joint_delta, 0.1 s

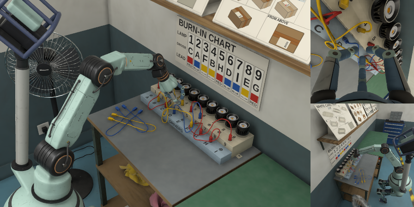R joints -11 23 78 -29 48 93, 639 44 135, 42 -24 -87, 31 -87 39, 21, tips 0 -18 147, 16 10 147, -15 9 147. Torso joints 119. Base. Camera -354 -1086 1161, 49 65 -57, 80 -60 0

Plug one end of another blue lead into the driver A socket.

R495479522550498553501t500500500i500500500m500500500 B500500500
